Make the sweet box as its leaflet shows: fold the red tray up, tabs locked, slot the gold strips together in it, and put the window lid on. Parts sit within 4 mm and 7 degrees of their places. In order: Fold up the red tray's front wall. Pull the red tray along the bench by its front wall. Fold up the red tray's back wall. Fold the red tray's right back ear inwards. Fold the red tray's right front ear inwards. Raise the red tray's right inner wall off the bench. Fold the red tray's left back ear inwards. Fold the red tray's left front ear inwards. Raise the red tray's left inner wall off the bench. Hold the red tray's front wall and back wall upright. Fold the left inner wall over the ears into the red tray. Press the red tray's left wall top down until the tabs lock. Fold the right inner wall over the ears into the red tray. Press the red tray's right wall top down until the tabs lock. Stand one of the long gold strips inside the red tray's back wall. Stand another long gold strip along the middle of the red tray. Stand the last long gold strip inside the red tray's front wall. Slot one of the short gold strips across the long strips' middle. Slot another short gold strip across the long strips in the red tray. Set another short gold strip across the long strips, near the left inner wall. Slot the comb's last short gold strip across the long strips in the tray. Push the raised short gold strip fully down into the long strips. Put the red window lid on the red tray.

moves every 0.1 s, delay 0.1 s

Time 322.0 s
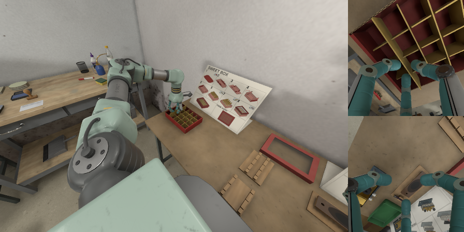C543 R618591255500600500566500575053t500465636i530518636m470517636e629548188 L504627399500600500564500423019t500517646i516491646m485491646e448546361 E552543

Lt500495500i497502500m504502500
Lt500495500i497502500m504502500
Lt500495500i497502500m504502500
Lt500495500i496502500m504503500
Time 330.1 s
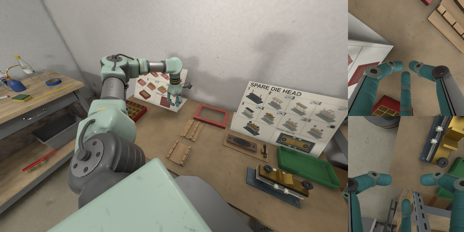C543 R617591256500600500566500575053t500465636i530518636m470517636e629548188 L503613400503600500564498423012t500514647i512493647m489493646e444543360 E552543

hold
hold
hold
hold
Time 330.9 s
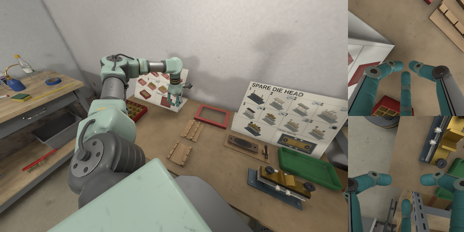C543 R618591255500600500566500575053t500465636i530518636m470517636e629548188 L504613399503600500564498423012t500514647i512493647m489493646e444543359 E552543

hold
L500479498
L500463499
L500462499
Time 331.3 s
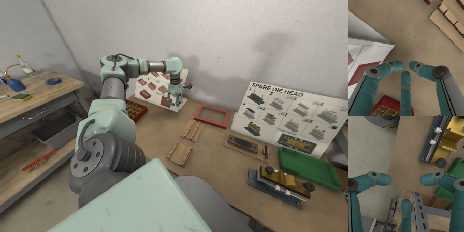C543 R618591255500600500566500575053t500465636i530518636m470517636e629548188 L504612399503600500564498423012t500514647i512493647m489493646e444543360 E552543

L499475498
hold
hold
hold
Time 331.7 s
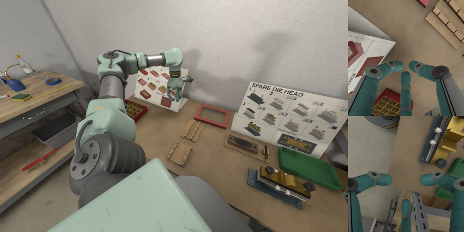C543 R618591255500600500566500575053t500465636i530518636m470517636e629548188 L504603399503600500564498423012t500514647i512493647m489493646e443540359 E552543

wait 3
L499498498
hold
hold
Lt500505501i505498501m495498502
Lt500529506i526485506m474485507
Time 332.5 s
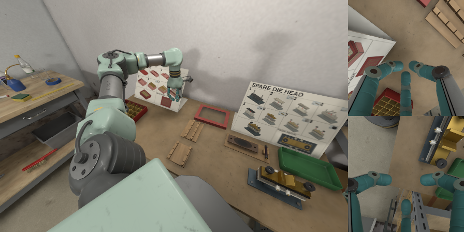C543 R618591255500600500566500575053t500465636i530518636m470517636e629548188 L503603399503600500564498423012t500514647i512493647m489493646e443540359 E552543

Lt500564499i556468500m443468500
Lt500575486i565462489m435462489
Lt500558479i559466476m441466476
Lt500535479m464480478
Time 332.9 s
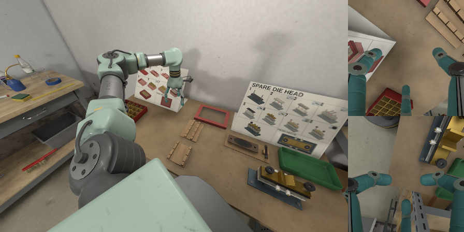C543 R618591255500600500566500575053t500465636i530518636m470517636e629548188 L503603399503600500564498423126t500574648i560465650m440465650e443540359 E552543

Li517490486m483490486
Lt500507494
Lt500506494
hold
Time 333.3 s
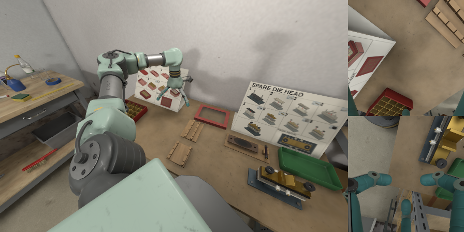C543 R618591255500600500566500575053t500465636i530518636m470517636e629548188 L503603399503600500564498423142t500608629i595445629m405445629e443540359 E552543

L500499498500501500500
L507501495500514500500
L516504491501531500500
L524506488501546500500
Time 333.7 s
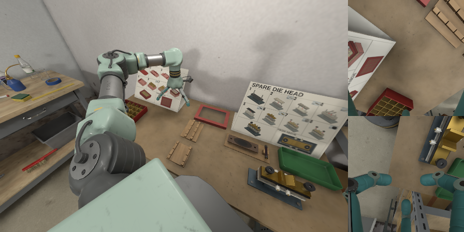C543 R618591255500600500566500575053t500465636i530518636m470517636e629548188 L504603399503600500562498421142t500609627i596445628m405445629e443540359 E552543

L528508486501553501500
L529508487501554500500
L530508487501555500500
L530508489501555500500
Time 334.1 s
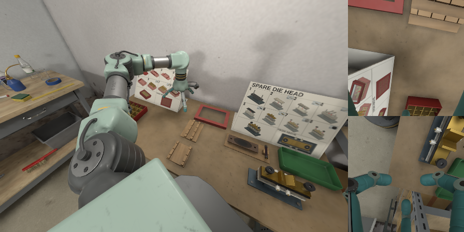C543 R618591255500600500566500575053t500465636i530518636m470517636e629548188 L513607395502600499505499400142t500609627i596445628m405445629e451542361 E552543

L531508491501555500500e532502506
L533508495501555500500e534503505
L535508498501555500500e538506505
L537508503501555500500
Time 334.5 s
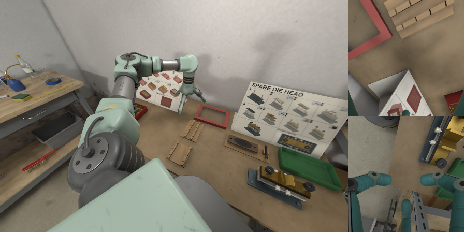C543 R618591255500600500566500575053t500465636i530518636m470517636e629548188 L523610393501600499446500416142t500609627i596445628m405445629e461543363 E552543

L540508507501555500500
L542508511501555500500
L544508514501555500500
L544510516501555500500
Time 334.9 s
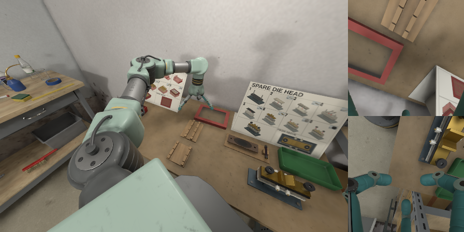C543 R618591255500600500566500575053t500465636i530518636m470517636e629548188 L536613396500600499407500463142t500609627i596445628m405445629e476547364 E552543

L544513516501555500500
L541522515501551500500
L536531513502544500500
L525541508501531500500
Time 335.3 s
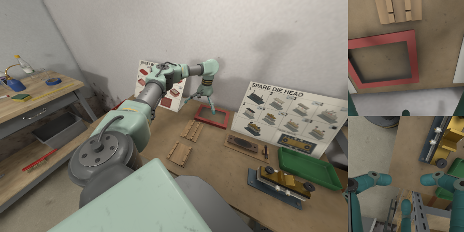C543 R618591255500600500566500575053t500465636i530518636m470517636e629548188 L550618402500600499402500522142t500609627i596445628m405445629e495555361 E552543

L514546504501519499500
L504537501501509499500
L500522500
hold
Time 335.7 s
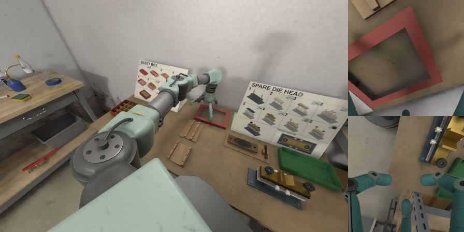C543 R617591255500600500566500575053t500465636i530518636m470517636e629548188 L556631404500600499410500543142t500609627i596445628m405445629e503562358 E552543

hold
hold
L499502496
L499506494501500500500
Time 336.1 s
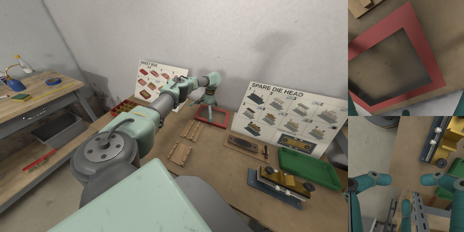C543 R618591255500600500566500575053t500465636i530518636m470517636e629548188 L556633404500600500410500544142t500609627i596445628m405445629e503563357 E552543

L498510494
L498511495
hold
hold
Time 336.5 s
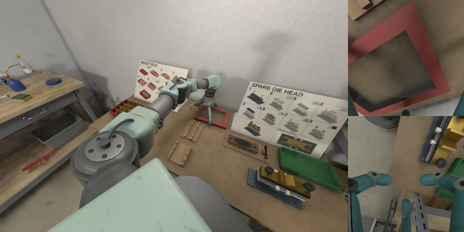C543 R618591255500600500566500575053t500465636i530518636m470517636e629548188 L556637403500600501410500544142t500609627i596445628m405445629e502565357 E552543

hold
hold
Lt500491507i491505506m508505506
Lt500498502i497502503m503502503
Lt500491506i488507510m513508510
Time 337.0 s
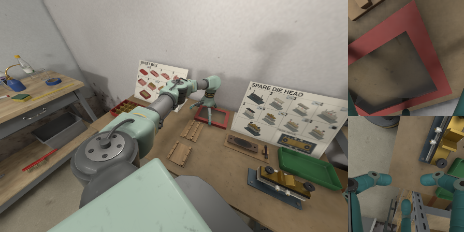C543 R618591255500600500566500575053t500465636i530518636m470517636e629548188 L556637403500600501410500544142t500605631i591447632m409447632e502565357 E552543

Lt500493505i496502502m504503502
Li503498497m498499498
Lt500497503
Lt500492504i488506508m513506509
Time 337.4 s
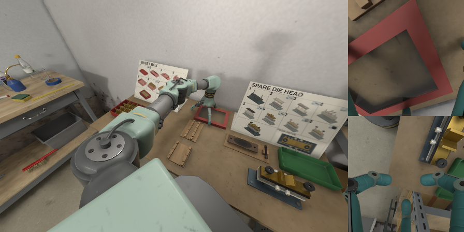C543 R618591255500600500566500575053t500465636i530518636m470517636e629548188 L556637403500600501410500544142t500598636i592447631m409448632e502565357 E552543

Lt500480508i471517516m531517515
Lt500471510i458524517m543525516
Lt500476507i459521515m542522514
L497501499t500518493i497498501m502494500
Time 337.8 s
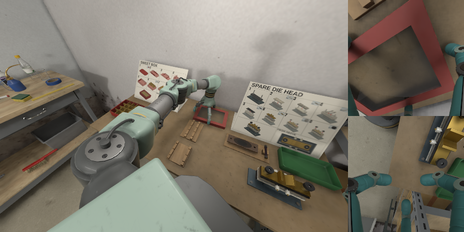C543 R618591255500600500566500575053t500465636i530518636m470517636e629548188 L556637403501600500410501544142t500572646i587458637m414460638e502565358 E552543

Lt500527489i497495500m502490499
Lt500525489i496494500m503490499
Lt500507496i494496502
Lt500500501i492497504m506497503
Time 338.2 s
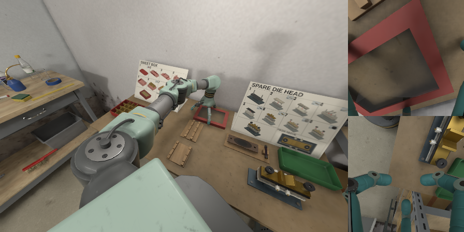C543 R618591255500600500566500575053t500465636i530518636m470517636e629548188 L556637403500600500410500543142t500599635i589451634m412449634e502565357 E552543

Li490497505m507499504
Lt500498501i489499505m508501504
Lt500499500i489501506m510502505
Li488502506m511503506
Li488502507m512504507
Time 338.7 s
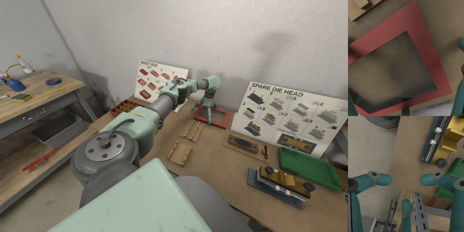C543 R618591255500600500566500575053t500465636i530518636m470517636e629548188 L556637403500600500410500544142t500597637i588449634m412448633e502565357 E552543

Li487503507m513504508
Li486503508m514505508
Li486504508m515505509
Li485504508m515506509
Li484505508m516506509
Li483505509m517506510
Li483505509m518506510
L498498499i482505509m519506510
L498494499m520507510
L495482497i481505510m521507510e496488503
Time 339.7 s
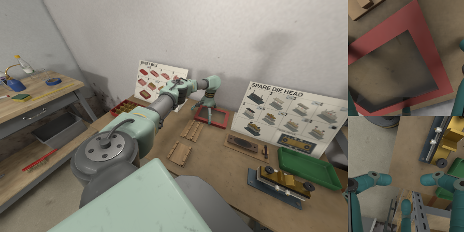C543 R618591255500600500566500575053t500465636i530518636m470517636e629548188 L556637403500600500410500544142t500597637i587451635m412451635e502565358 E552543

L490462491i480505510m521506510e481476510
L480451483i479505510m522505510e462469515
L467457473i478505510m522504510e445474516
L456471464i477505510m523504510e438480514
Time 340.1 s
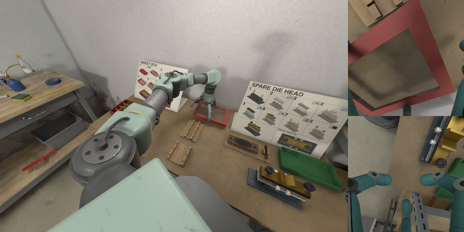C543 R617591255500600500566500575053t500465636i530518636m470517636e629547187 L551625399500600501410500544142t500597637i587452635m413453636e490556362 E552543

L448483458499501500500m524503510
L443488454i476504510
L439490453i475504510m525503510
L436491456499501500500i475504511m526503510
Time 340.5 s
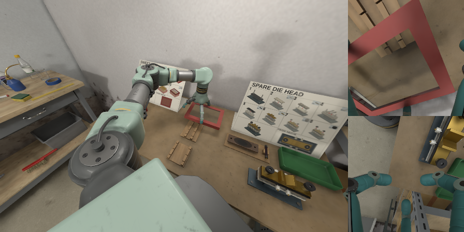C543 R618590255500600500566500575053t500465636i530518636m470517636e629547188 L534620385501600501410500544142t500597637i587452635m413453636e466552364 E552543

L431493466i474504511m526502511
L428494480i473504511m527502511
L425496497
L425497510i472504511m528503511
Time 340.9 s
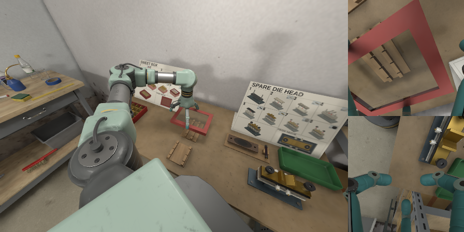C543 R618590255500600500566500575053t500465636i530518636m470517636e629547188 L512618377501600501411500545142t500597637i587452636m413451636e443552360 E552543

L426498519i471504511m529503511
L427499523
L427499525i470504511m530504511
L427499526i469504511
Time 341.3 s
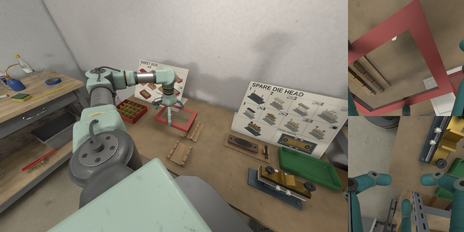C543 R618590256500600500566500575053t500465636i530518636m470517636e629547188 L488619384501600500411501545142t500597637i587452636m414451636e425553352 E552543

L427499525m531504511
L427499525i468504511m532505511
L427499525
L427499525i467504511m533505511
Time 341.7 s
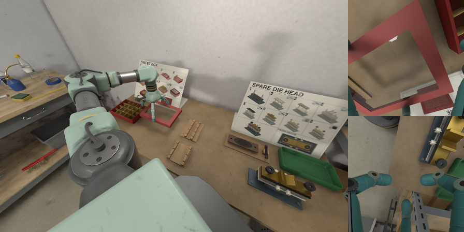C543 R618590256500600500566500575053t500465636i530518636m470517636e630547188 L464619393501600500411501545142t500597637i587452636m414451636e414552344 E552543

Re501501502 L427499525i466504512e483503485
L427498525m534505511
L428498525i465504512
L428499525
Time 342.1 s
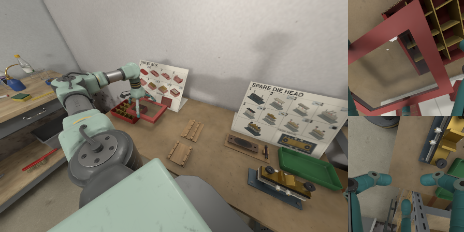C543 R618591256500600500566500575053t500465636i530518636m470517636e630548188 L441619402501600500411501545142t500597637i587452636m414451636e408553339 E552543

L428499525i464504512m535505512
L429500525
L436506522i463504512m536506512
L446511518m537506512
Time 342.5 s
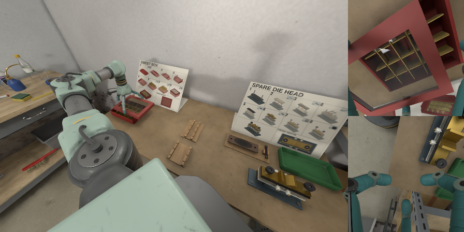C543 R618591256500600500566500575053t500465636i530518636m470517636e630548188 L418620410501600500411501545142t500597637i586451636m414451636e410553340 E552543

L465510511i462504512
L482505506m538506512
Li461504512
Lm539506512
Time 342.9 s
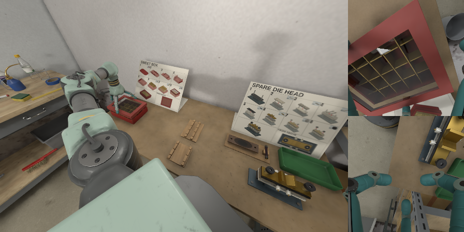C543 R618591255500600500566500575053t500465636i530518636m470517636e630548188 L409623413501600500411501545142t500597637i586451636m414451636e413554343 E552543

L500498498i460505512
Lm540506512
L501500498500501500500i459505512
L503502498499501499500m541507512
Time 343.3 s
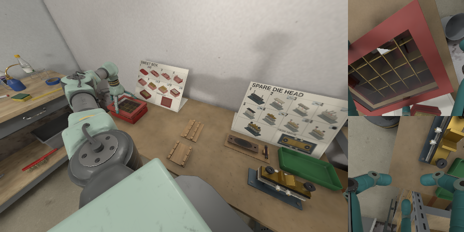C543 R618591255500600500566500575053t500465636i530518636m470517636e630548188 L409623414500600500411500545142t500597637i586451636m414451636e413554343 E552543

L504505497499502499500i458506512
L503507498498501499500m542507512
L501506497i457506512
L500503496499500500500m543507512
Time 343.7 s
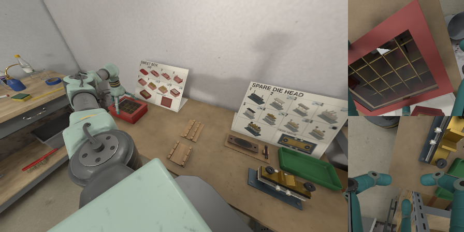C543 R618591255500600500566500575053t500465636i530518636m470517636e630548188 L410626413501600499411502546142t500597637i586451636m414451636e415554345 E552543

L499500495
L498499495i456506512m544507512
L498499496501500499500m544507513
L498501496503500498500i455507513m545507513
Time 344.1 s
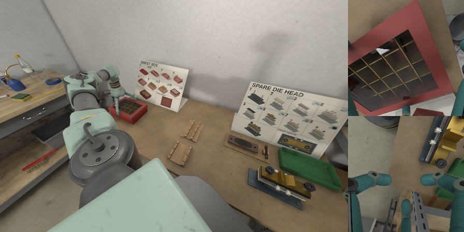C543 R618591255500600500566500575053t500465636i530518636m470517636e630548188 L410627412501600498411502546142t500597637i586451636m414451636e414554344 E552543

L499503497504500498500
L500505498i454507513m546508513
L500507498
L500508498m547508513
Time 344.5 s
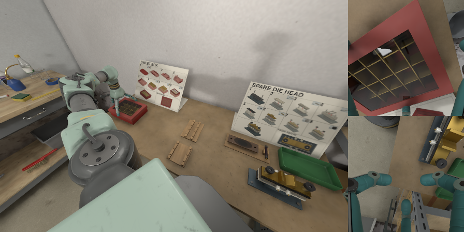C543 R618591255500600500566500575053t500465636i530518636m470517636e630548188 L409629412503600502411502546142t500597637i586451636m414451636e412554342 E552543

L501507499
L500506499i453507512
Lm548508513
L500501498501500500500
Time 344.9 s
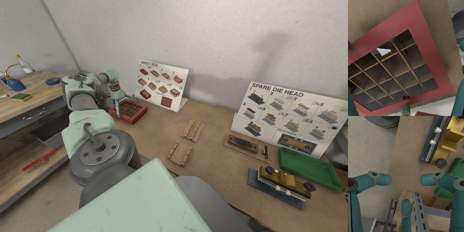C543 R618591256500600500566500575053t500465636i530518636m470517636e630548188 L409631412503600501411502546142t500597637i586451636m414451636e413554343 E552543

Li452507513
hold
Lm549507513
Li451507513
Lt500512492i482502508m518502508
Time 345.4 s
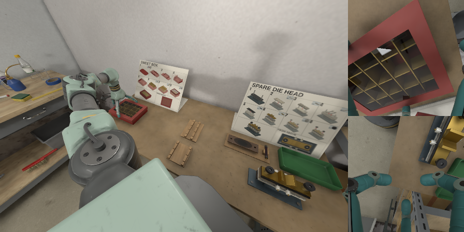C543 R618591256500600500566500575053t500465636i530518636m470517636e630548188 L409631412503600501411502546142t500597637i586451636m414451636e413554343 E552543

Lt500515489i507496495m493496495
Li508495494m492495494
Li507496495m492495494
Li505497496m495497496
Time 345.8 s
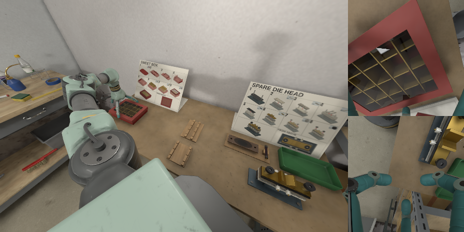C543 R618591256500600500566500575053t500465636i530518636m470517636e630548188 L410632412503600502412502547142t500611626i593446631m407447631e412554343 E552543

Lm497498497
Li502499498
Lm498499498
Li501499499
Li501499499m499499499
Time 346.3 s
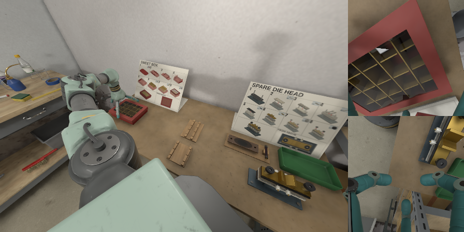C543 R618591255500600500566500575053t500465636i530518636m470517636e630548188 L410631412503600502412501547142t500612626i598444627m403444627e412554342 E552543

Li501499499
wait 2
L500493498
L500485498
L500471498
L500458498e495499495
L500446498e495499497
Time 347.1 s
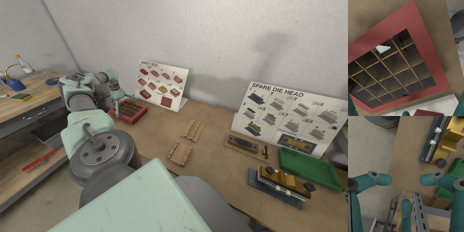C543 R618591255500600500566500575053t500465636i530518636m470517636e630548188 L410626412503600502411502547142t500612626i598444627m403444627e410554341 E552543

L500438498
L500439498
L500446498
L500464499
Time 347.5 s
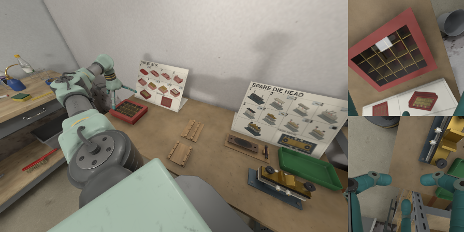C543 R618591256500600500566500575053t500465636i530518636m470517636e630548188 L410608412503600503411501546142t500612626i598444627m403444627e409553340 E552543

hold
L500493499
hold
L500498498
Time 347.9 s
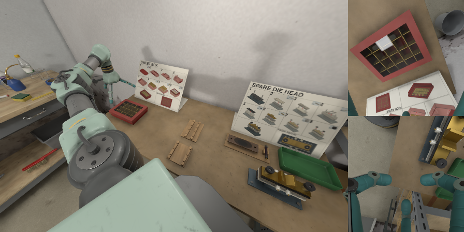C543 R618591256500600500566500575053t500465636i530518636m470517636e630548188 L409601412503600502412501547142t500612626i598444627m403444627e410552341 E552543

hold
hold
hold
hold
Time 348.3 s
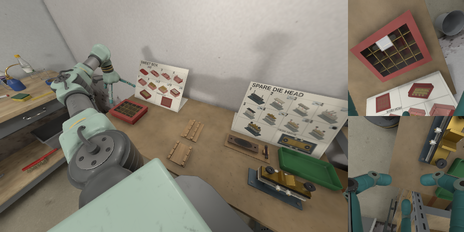C543 R618591256500600500566500575053t500465636i530518636m470517636e630548188 L410601412503600502412501547142t500612626i598444627m403444627e410552341 E552543

hold
hold
hold
hold
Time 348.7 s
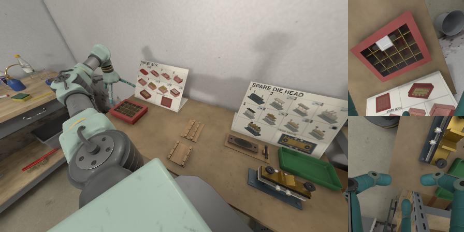C543 R618591256500600500566500575053t500465636i530518636m470517636e630548188 L410601412503600502412501547142t500612626i598444627m403444627e410552341 E552543

done
